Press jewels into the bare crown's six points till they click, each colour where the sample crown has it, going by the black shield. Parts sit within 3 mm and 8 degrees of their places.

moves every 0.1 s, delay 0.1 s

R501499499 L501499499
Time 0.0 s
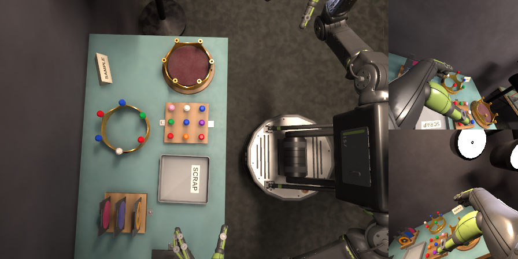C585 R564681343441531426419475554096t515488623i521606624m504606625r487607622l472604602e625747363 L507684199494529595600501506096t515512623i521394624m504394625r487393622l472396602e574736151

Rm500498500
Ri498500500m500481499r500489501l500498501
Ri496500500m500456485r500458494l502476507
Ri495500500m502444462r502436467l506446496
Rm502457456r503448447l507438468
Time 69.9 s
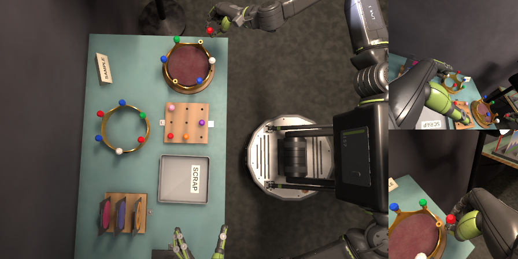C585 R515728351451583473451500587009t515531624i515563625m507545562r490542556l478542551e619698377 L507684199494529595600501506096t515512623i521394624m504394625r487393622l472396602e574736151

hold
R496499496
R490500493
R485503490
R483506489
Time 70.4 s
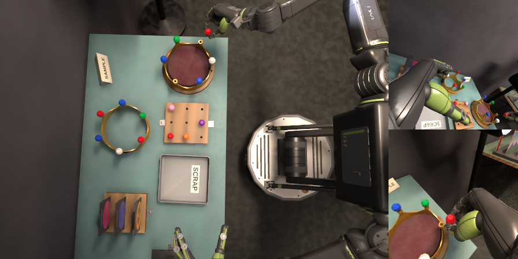C585 R512728349451583473451500587009t515531624i515563625m507545562r490542556l478542551e615697376 L507684199494529595600501506096t515512623i521394624m504394625r487393622l472396602e574736151

R489507492
R497508496
R501509499
R501508500
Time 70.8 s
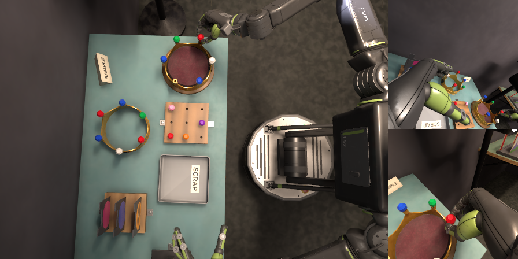C585 R508733346451583473451500587009t515531624i515563625m507545562r490542556l478542551e611698375 L507684199494529595600501506096t515512623i521394624m504394625r487393622l472396602e574736151

R501507500
R501506499
R501503499
hold
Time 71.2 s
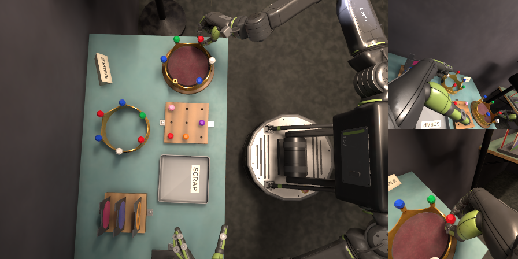C585 R508736346451583473451500587009t515531624i515563625m507545562r490542556l478542551e611699375 L507684199494529595600501506096t515512623i521394624m504394625r487393622l472396602e574736151

hold
R501499499t502512496i502488496
R501500499t501504499i501496499
R501501499t500499500i500501500
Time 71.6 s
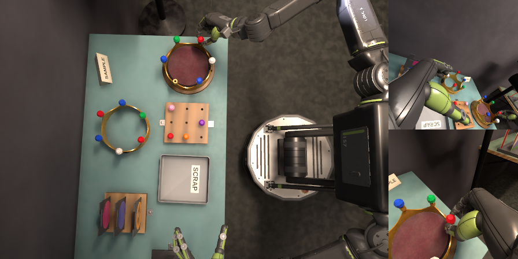C585 R508736346451583473451500587009t515531624i515563625m507545562r490542556l478542551e611699375 L507684199494529595600501506096t515512623i521394624m504394625r487393622l472396602e574736151

R501499499t500497500i500503500
R501494499t500495500i500505500
R501488500t500494500i500505500m500499505r500500503l501498503
R501485500t500496500m500498507r500499504l500499503e499494499
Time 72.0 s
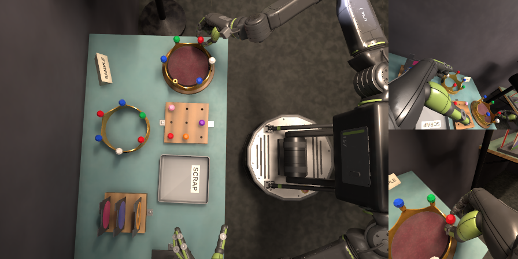C585 R508735346451583473451500587015t515527624i515567625m507545562r490542556l478542551e611698375 L507684199494529595600501506096t515512623i521394624m504394625r487393622l472396602e574736151

R501486500m500499508r500498507l500499504e499493499
R500491499m499499507r500500504l500499502
Rm500500502r500500504l501498504
Rm500500502r500500502
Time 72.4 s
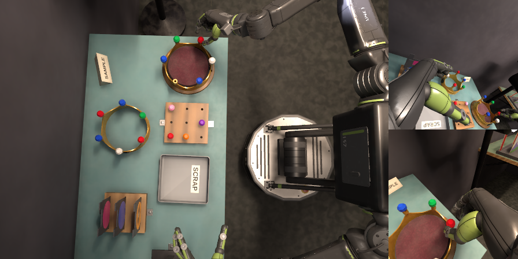C585 R508731346451583473451500587018t515524624i515570626m506543572r490541563l478540556e611696375 L507684199494529595600501506096t515512623i521394624m504394625r487393622l472396602e574736151

Rm500500502r500500502l501499503
Rt500504500i500495500r500499502l500500502
hold
Rt500504500i500494500
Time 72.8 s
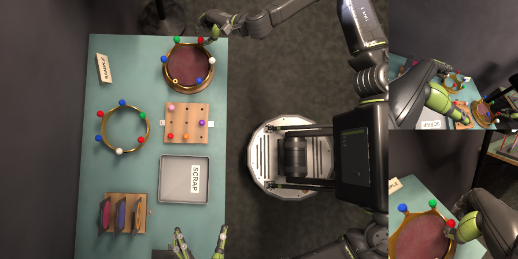C585 R508731346451583473451500587014t515526624i515567626m506543574r490540566l479539559e611696375 L507684199494529595600501506096t515512623i521394624m504394625r487393622l472396602e574736151

Rt500503500i500494500
Rt500503500i500494500
Rt500503501i500494500
Rt500503500i501494500
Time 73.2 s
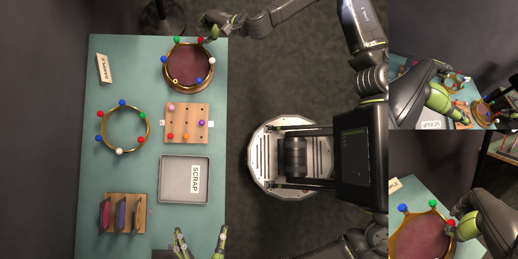C585 R508731346451583473451500587007t515530624i515560626m506543574r490540566l478539559e611696375 L507684199494529595600501506096t515512623i521394624m504394625r487393622l472396602e574736151

Rt500504500i501494500
Rt500505500i501494500
Rt500505500i501494499
Rt500505500
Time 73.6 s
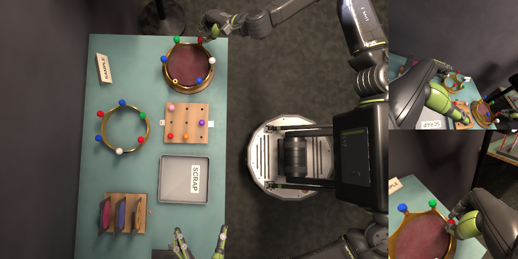C585 R508731346451583473451500587000t515535625i517553626m506543574r490540566l478539559e611696375 L507684199494529595600501506096t515512623i521394624m504394625r487393622l472396602e574736151

Rt500505500
Rt500505500i500499500
R501501499t500505500
R501505499t500503499
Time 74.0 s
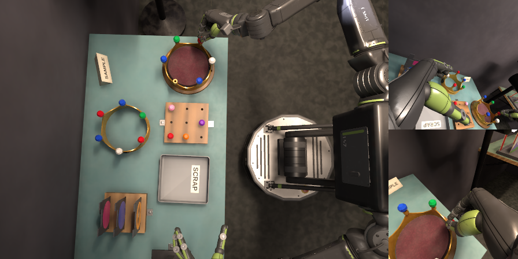C585 R508731346451583473451500587000t515539625i517552626m506543574r490540566l478539559e611697375 L507684199494529595600501506096t515512623i521394624m504394625r487393622l472396602e574736151

R501509499t500509497i501492497m500500499r500500499l501500499
R502512500i501491497m500500497r500500497l501500497
R502517500t501513495i502487495
R502522500t501518493i503481492m500500497r500500497
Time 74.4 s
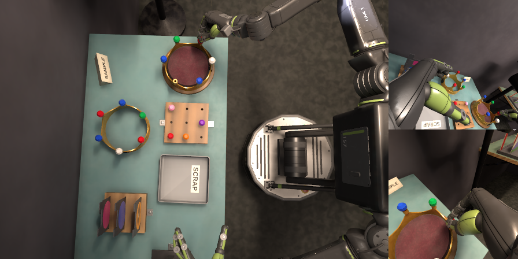C585 R508733346449582473451499587000t516540624i517552626m506543572r490540564l479539557e612697375 L508684198494529595600501506096t515512623i521394624m504394625r487393622l472396602e574736151

R502523500m500500497r500500497l501500498
R501521500m500500497l501501498
R500507499m500500497r500500497l500501498
R500493499m500500497r500500497l500500498
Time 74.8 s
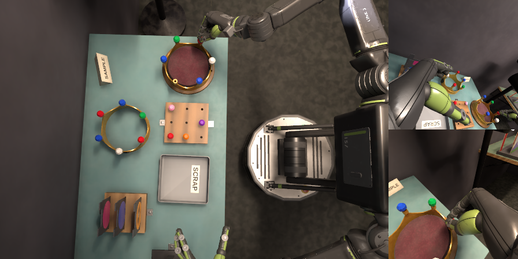C585 R508733346448581473451498587000t518541624i518552626m506543569r490540561l479539555e612698375 L508684198494529596600501506096t515512623i521394624m504394625r487393622l472396602e574736151

R500490499m500500497l500500498
Rm500500497r500501497l500501498
hold
Rm500501498l500501499
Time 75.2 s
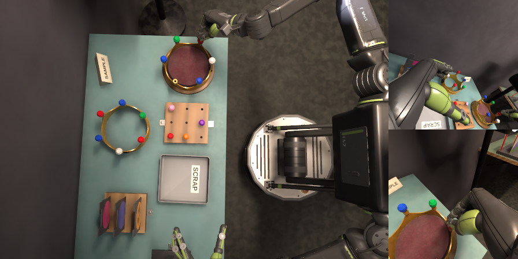C585 R508731346451583473451500587000t516542624i518551626m506543565r490540558l479540552e611697375 L507684199494529595600501506096t515512623i521394624m504394625r487393622l472396602e574736151

Rr499501499l500501499
Rm500501499r499501499
R500498500m500501499r500502499
R500498500t501513495i502486494m500501498r500501499l500501499
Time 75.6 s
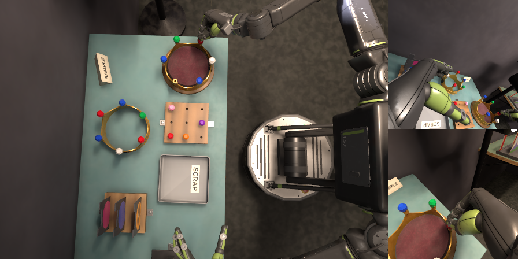C585 R508731346451583473451500587000t516542624i518551626m506545563r490542556l478541551e611697375 L507684199494529595600501506096t515512623i521394624m504394625r487393622l472396602e574736151

Rt500503498i500496498m500501498r500501498l500501498
R501499500t500502499i499497499m500500501r500501500l500500501
Rt499502499m500499503r500500502l501499502
Ri499497499m500499505r500499504l501498504
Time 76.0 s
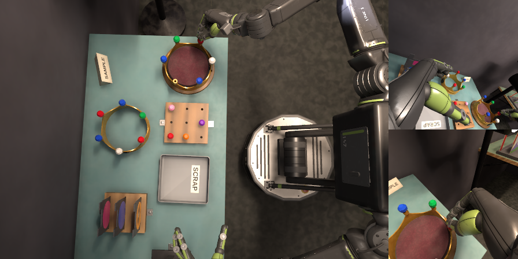C585 R508731347451583473451500587000t515540624i517552626m506545563r490543556l478542551e611697375 L507684199494529595600501506096t515512623i521394624m504394625r487393622l472396602e574736151

R500497496t500501499i500499499m500499504l501498502
R499494492t500492500i499508501m500499505r500499504l501499504
R496492481499499501500t500483500i499518501m500499507r500499504l500499503
R491492468499498501500t499481500i498521500m500500506
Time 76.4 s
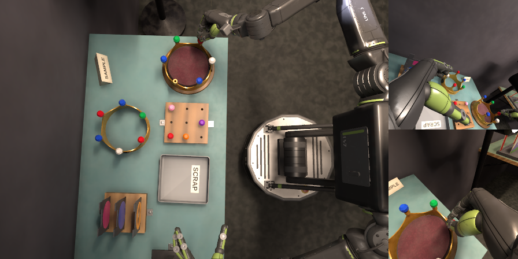C585 R507729343451582472451500587002t515534624i517559626m506543570r490541561l479540555e609696374 L507684199494529595600501506096t515512623i521394624m504394625r487393622l472396602e574736151

R488494456500497501500t500486500m500500505l500500502
R486496451500496501500t500494500r500500502l500500502e466492483
R485498448499496502500i499502500e465491480
R485498448499497502500r500500502l500500502
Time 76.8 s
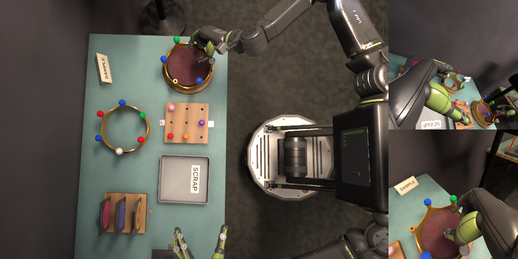C585 R501728325451582469447500585023t515521624i515574626m506543574r490541563l478539558e595693367 L507684198494529595600501506096t515512623i521394624m504394625r487393622l472396602e574736151

R485498447499497502500i500499500r500500502
R485498447499497502500
R485499447499496501500
R485499447499496501500
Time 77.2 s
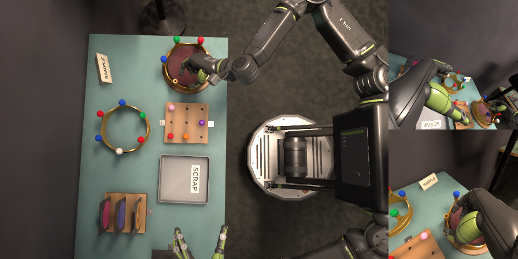C585 R494728302451580466443500582023t515521624i515573626m506543574r490541565l478539559e579692355 L507684198494529595600501506096t515512623i521394624m504394625r487393622l472396602e574736151

R485500448499497502500
R486502449499497502500i500499500
R487509451499496502500
R487520454499496502500e478508464
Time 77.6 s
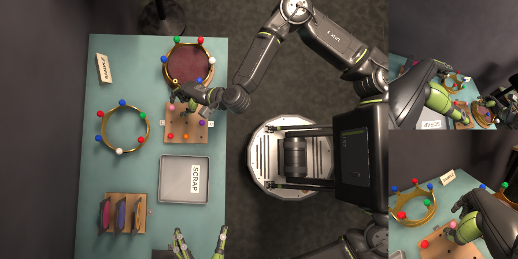C585 R487729279451579462439500579023t515521624i515573626m506543574r490541565l478539559e567693340 L507684198494529595600501506096t515512623i521394624m504394625r487393622l472396602e574736151

R490531464499497502500
R494537477499497502500
R497535489498497501500
R499525496499498501500
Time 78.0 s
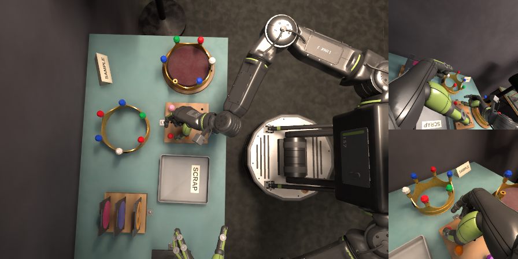C585 R482745265452577458435500576022t515521624i515573626m506543574r490541565l478539559e562700331 L507684198494529595600501506096t515512623i521394624m504394625r487393622l472396602e574736151

R501513500
hold
hold
hold
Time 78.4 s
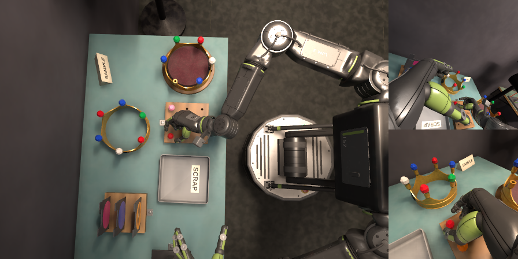C585 R482748264452577458434500575022t515521624i515573626m506543574r490541565l478539559e562702331 L507684198494529595600501506096t515512623i521394624m504394625r487393622l472396602e574736151

hold
hold
R502499502
hold
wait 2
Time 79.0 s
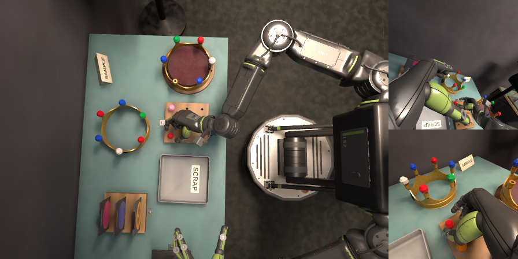C585 R483748265451577458434500575022t515521624i515573626m506543574r490541565l478539559e562702331 L507684198494529595600501506096t515512623i521394624m504394625r487393622l472396602e574736151

R499502500
R497506499
R497511498
R497514498
R499514499
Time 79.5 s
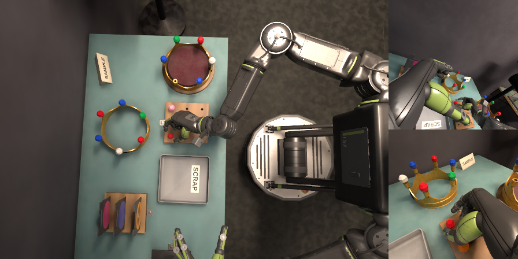C585 R481753264452577458434500575022t515521624i515573626m506543574r490541565l478539559e561704329 L507684198494529595600501506096t515512623i521394624m504394625r487393622l472396602e574736151

R501510500
R501503501
R501500501
hold
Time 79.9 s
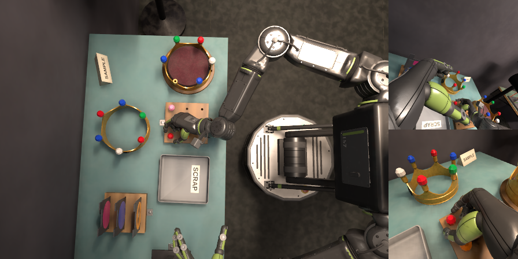C585 R481756264451577458434500575022t515521624i515573626m506543574r490541565l478539559e561706329 L507684198494529595600501506096t515512623i521394624m504394625r487393622l472396602e574736151

hold
Rt500504501i500494500
hold
Rt500504500i500494499
Rt500506500i500494500
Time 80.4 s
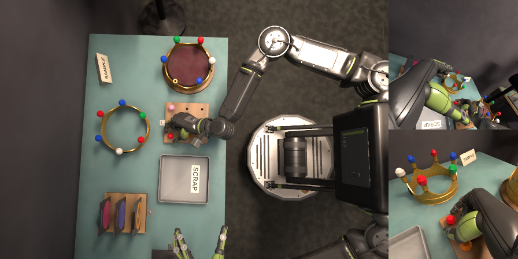C585 R481756264452577458434500575016t515524625i515567626m506543574r490541565l478539559e561706329 L507684198494529595600501506096t515512623i521394624m504394625r487393622l472396602e574736151

Rt500506500i500494500
Rt500505500
Ri500496500
Rt500507498i501493498m500500499
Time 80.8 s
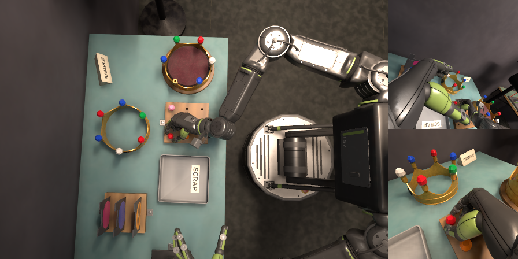C585 R481756264451577458434500575010t515528625i515563626m506543574r490541565l478539559e561706329 L507684198494529595600501506096t515512623i521394624m504394625r487393622l472396602e574736151

Rt501513496i502487495m500500497r500500497l501500498
Rt502518494i503482493
R501495501m500500497l501501497
R501489501t502518494m500500497r500500497
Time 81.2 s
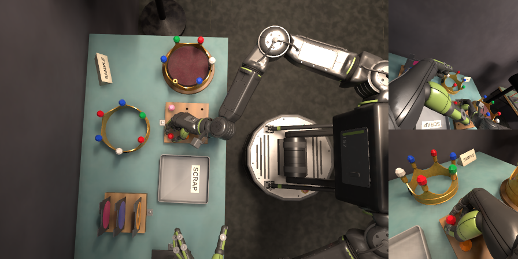C585 R481755264452577458434500575008t515529624i515561625m506543571r490541563l479540557e561706329 L507684198494529595600501506096t515512623i521394624m504394625r487393622l472396602e574736151

R501477501m500500497l500500498
R501463502m500500497r500500497l500500498
R503454508
R505451517m500500497r500500497l500501498
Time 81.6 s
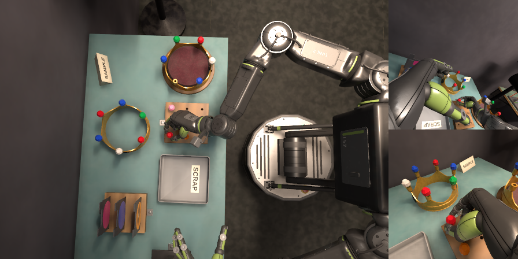C585 R481742265451577458434500575008t515529624i515561625m507544568r490541560l479540554e562699331 L507684198494529595600501506096t515512623i521394624m504394625r487393622l472396602e574736151

R507456530
R510467541
R512480550m500500497r500501498l500501498
R512490553
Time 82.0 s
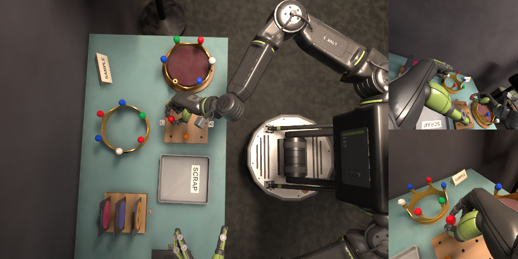C585 R485727284451577458434500575008t515529624i515561625m507544565r490541557l478541552e570692345 L507684198494529595600501506096t515512623i521394624m504394625r487393622l472396602e574736151

R513497554
R513499555t501517495m500501498r499501499l500500499
R513500552499500499500e534502532
R512500548e532500526
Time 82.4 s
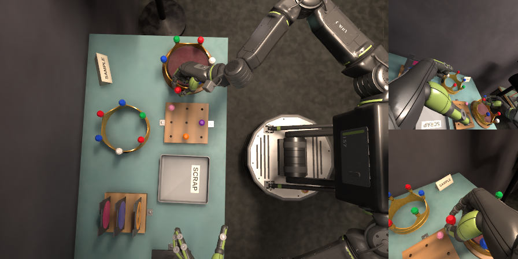C585 R491727308452576457434501575009t515529624i515561625m507545562r490542556l478542551e585693360 L507684198494529595600501506096t515512623i521394624m504394625r487393622l472396602e574736151

R509501539
R506502525
R504501513
hold
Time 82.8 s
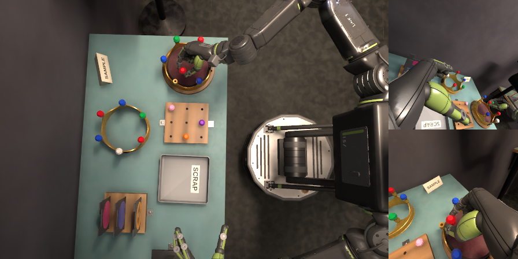C585 R493728317452576457434501575009t515529624i515561625m507545562r490542556l478542551e593694367 L507684199494529595600501506096t515512623i521394624m504394625r487393622l472396602e574736151

R501499500
hold
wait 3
R501499499
R501499498
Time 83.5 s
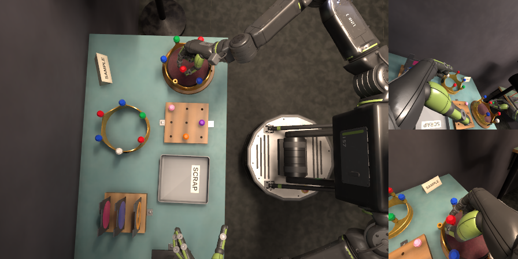C585 R493728317452577457434501575009t515529624i515561625m507545562r490542556l478542551e593694367 L507684198494529595600501506096t515512623i521394624m504394625r487393622l472396602e574736151

hold
hold
hold
R496499496
R491500491
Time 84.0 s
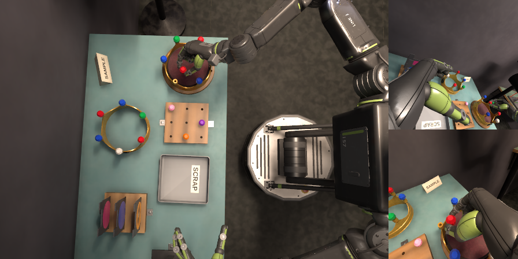C585 R492728317452577457434501575009t515529624i515561625m507545562r490542556l478542551e592694366 L507684198494529595600501506096t515512623i521394624m504394625r487393622l472396602e574736151

R486502486
R483504485
R489508490
R496510496
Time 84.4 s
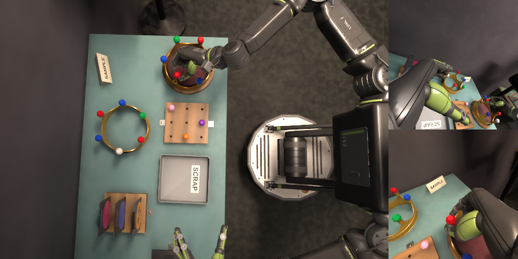C585 R486730311452577457434501575009t515529624i515561625m507545562r490542556l478542551e586695361 L507684198494529595600501506096t515512623i521394624m504394625r487393622l472396602e574736151

R501510499
R502509500
R501508500
R500506500
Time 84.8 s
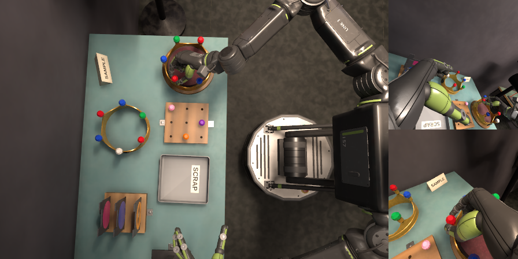C585 R486734311452577457434501575009t515529624i515561625m507545562r490542556l478542551e585697361 L507684198494529595600501506096t515512623i521394624m504394625r487393622l472396602e574736151

R501503499
hold
hold
R501499500
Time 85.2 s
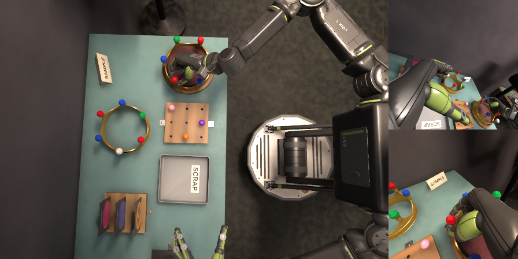C585 R485736311452577457434501575009t515529624i515561625m507545562r490542556l478542551e585697361 L507684198494529595600501506096t515512623i521394624m504394625r487393622l472396602e574736151

Rt502513496i502487496r500501500
R501500500t501505499i501496499
R501500500t500499500i500501500r500499500
R501500500t500497500i500503500r500499500
Rt500495500i500505500
